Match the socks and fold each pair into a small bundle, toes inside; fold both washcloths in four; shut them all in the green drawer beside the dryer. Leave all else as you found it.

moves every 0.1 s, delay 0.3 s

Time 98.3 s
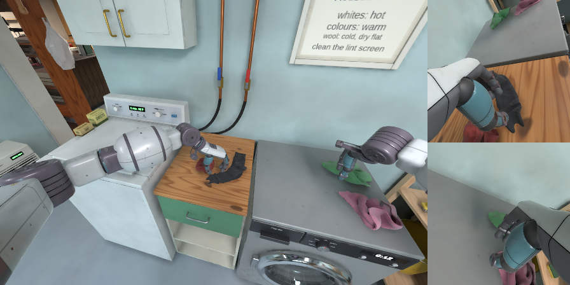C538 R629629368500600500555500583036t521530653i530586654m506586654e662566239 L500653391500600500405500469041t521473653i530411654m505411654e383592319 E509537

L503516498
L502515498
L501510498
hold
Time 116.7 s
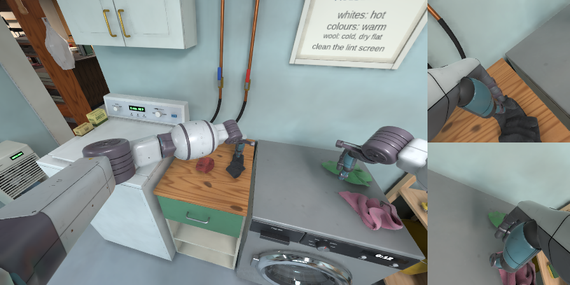C538 R629629368500600500555500583036t521530653i530586654m506586654e662565239 L532654423503600506462507408000t521452654i529433655m504438655e421586337 E509537

L500499499
hold
hold
hold
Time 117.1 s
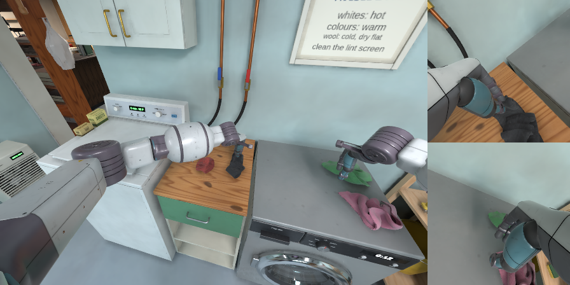C538 R629629368500600500555500583036t521530653i530586654m506586654e662565240 L531651420505599511460512409000t521452654i529433656m504438655e416587335 E509537

L499498498501501500500
L498496495502502499500
L496494492504502498500e486499496
L495494490505503497500e482500495
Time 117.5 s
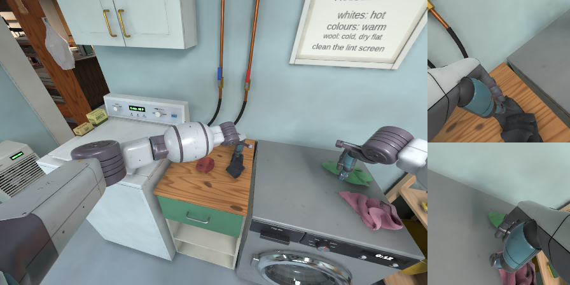C538 R629629368500600500555500583036t521530653i530586654m506586654e662565239 L531651420505599511460512409000t521452654i529433656m504438655e416587335 E509537

L494493487506504497500
L494495485506504497500
L494496485507504497500
L494498484507504496500
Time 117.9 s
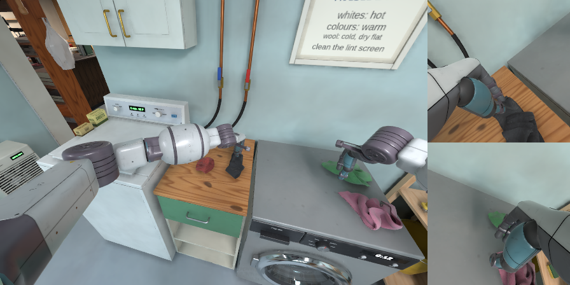C538 R629629368500600500555500583036t521530653i530586654m506586654e662565240 L530649417508598517457519412000t521452654i529433656m504438655e411586334 E509537

L493501483507505496500
L492503483507505496500
L493503484507504495500e479512485
L493505484507504495500
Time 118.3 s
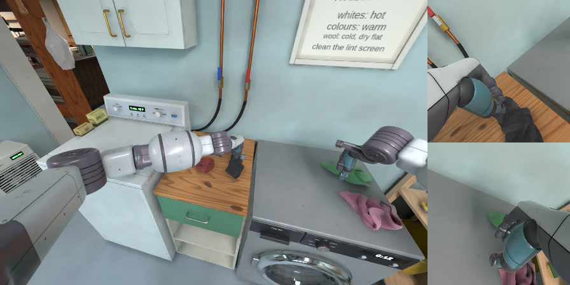C538 R629629368500600500555500583036t521530653i530586654m506586654e662565239 L527647411514596525453529416000t522452654i529433656m504438655e402590330 E509537

L494507486507504496500
L494510487506503496500
L495511489505502496500
L495511491505502496500
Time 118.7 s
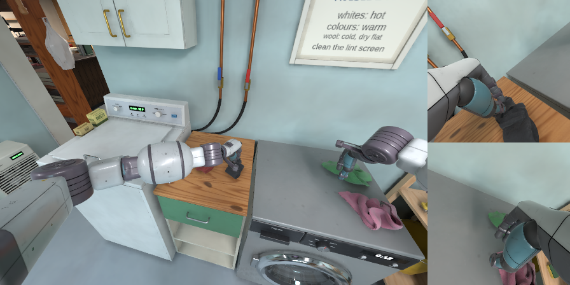C538 R629629368500600500555500583036t521530653i530586654m506586654e662565240 L525648405522592534451540423000t522452654i529432656m504438655e394595324 E509537

L497510493504502497500
L498508494503501498500
hold
hold
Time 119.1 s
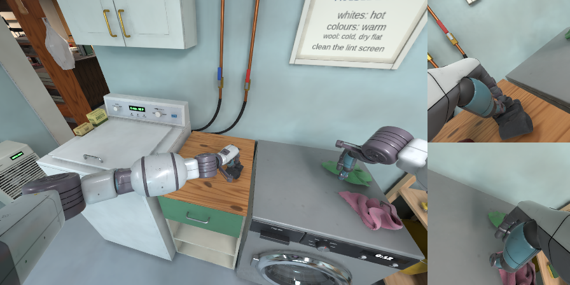C538 R629629368500600500555500583036t521530653i530586654m506586654e662565240 L523652401527588540450548428000t522452654i529432656m504438655e389602318 E509537

hold
hold
L499501498
L497502497501501499500
L496503494502502499500
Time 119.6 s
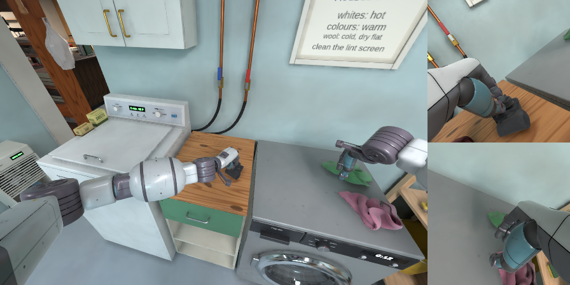C538 R629629368500600500555500583036t521530653i530586654m506586654e662565240 L523653400529587541451550429000t522451654i529432656m504438655e388605315 E509537

L495505493502503499500
L496505493502502499500
L496507493502502498500e493505492
L497507494502502498500
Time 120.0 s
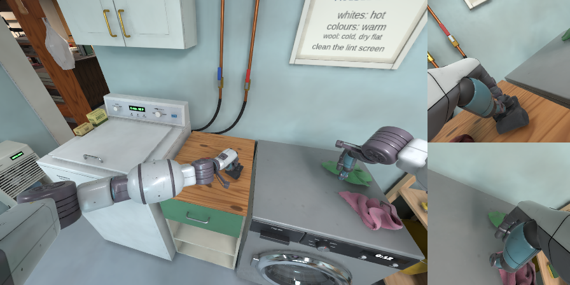C538 R629629368500600500555500583036t521530653i530586654m506586654e662565240 L522654398530586542450552431000t522451654i529432656m504438655e386606313 E509537

L496508495
L498507496501501499500
L498506497
L499504498501500499500
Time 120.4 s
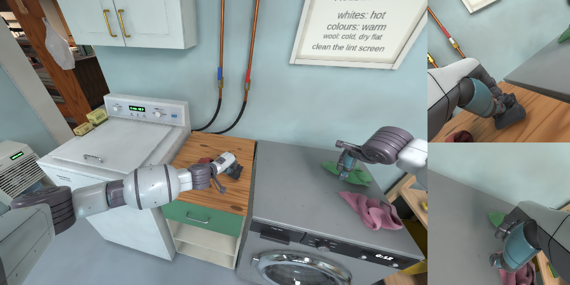C538 R629629368500600500555500583036t521530653i530586654m506586654e662565239 L520656396533584543449555433000t522451654i529432656m504438655e384608310 E509537

hold
hold
hold
hold
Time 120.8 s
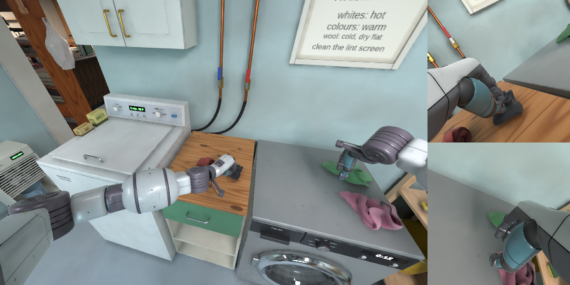C538 R629629368500600500555500583036t521530653i530586654m506586654e662565240 L520659395534583544449556434000t522451654i529432656m504438655e383610308 E509537

L500501500
L499501499t502474490i500517493m502507496
L499502498t501490495i500505497m502497498
L499502498t500506498i500490500m501488500
L499502498t499510499i499488500m501487500
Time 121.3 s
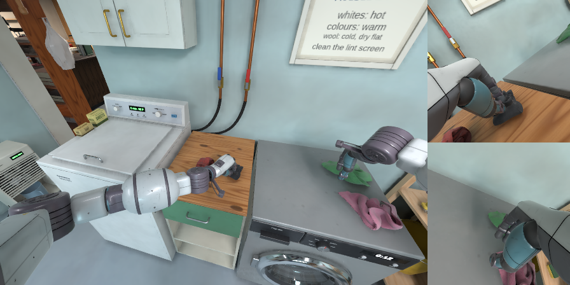C538 R629629368500600500555500583036t521530653i530586654m506586654e662565240 L520659395534583544449556434000t522451654i529432656m504438655e383611308 E509537

L499502499t499512500i500491499m500487500
L498502499
L498503498t500502500i500501499m500498499
L497502496i500501500m500501500
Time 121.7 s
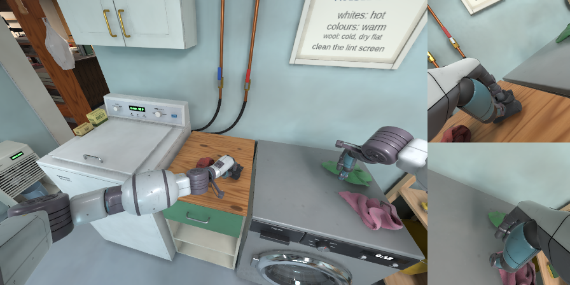C538 R629629368500600500555500583036t521530653i530586654m506586654e662565240 L519659394534583544450556434012t522457653i530423655m506426655e383611307 E509537

L497502495
L496501495
L496501494
L496500495
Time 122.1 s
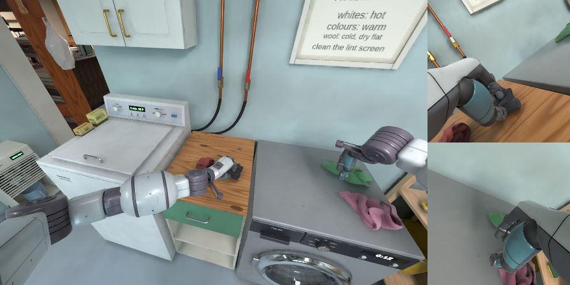C538 R629629368500600500555500583036t521530653i530586654m506586654e662565239 L518660393534583544450556434019t521462653i530423654m506422654e382612306 E509537

L496501495
L496501495
L496501494
L496498494
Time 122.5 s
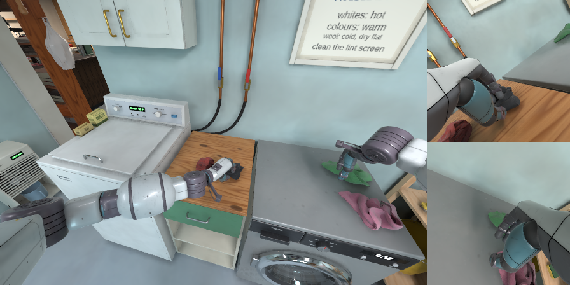C538 R629629368500600500555500583036t521530653i530586654m506586654e662565240 L517660391534583544450556434018t521461653i530423654m506422654e380612304 E509537

L496495495
L496493495
L496492495
L496490495
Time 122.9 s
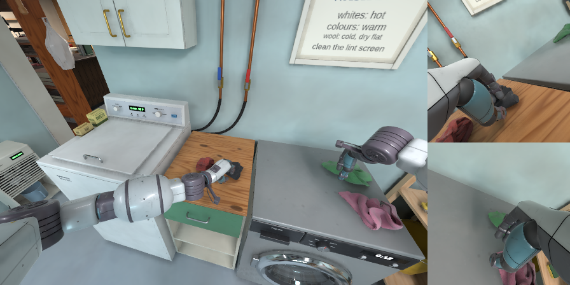C538 R629629368500600500555500583036t521530653i530586654m506586654e662565239 L515660389534583544450556434018t521461653i530423654m506422654e378612303 E509537

L496486496e492488503
L497483496
L497484495
L498490496
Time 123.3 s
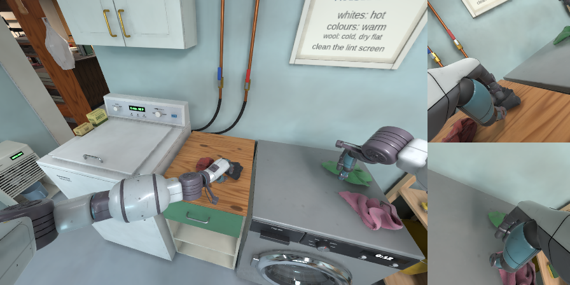C538 R629629368500600500555500583036t521530653i530586654m506586654e662565239 L513657387534583544450556434018t521461653i530423654m506422654e376611302 E509537

hold
hold
L500501501
hold
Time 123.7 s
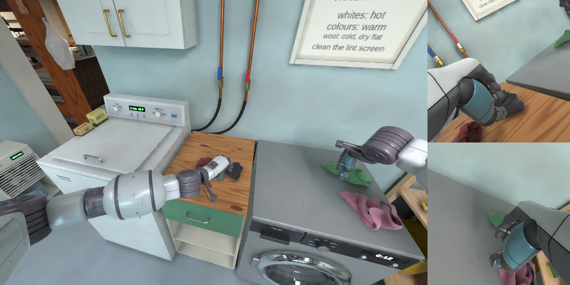C538 R629629368500600500555500583036t521530653i530586654m506586654e662565240 L512651385534583544450556434018t521461653i530423654m506422654e373606303 E509537

hold
L500494497498500502500t500503500i500497500m500497500
L501487494495500504500t500506500i500494500m500494500
L504477490492500506500t500509500i500491500m500491500
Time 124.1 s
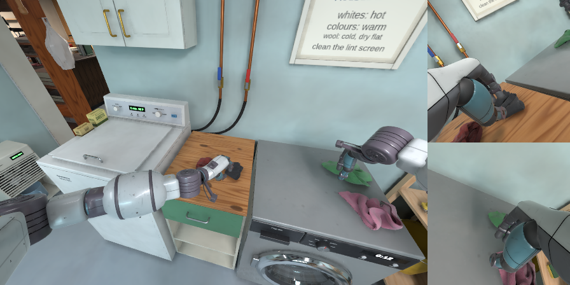C538 R629629368500600500555500583036t521530653i530586654m506586654e662565239 L512651385534583544450556434018t521461653i530423654m506422654e373606303 E509537

L507475486490499507500t500511500i500490500m500490500
L511473483488499509500e510463529
L514475481486499510500
L518477481487499509500
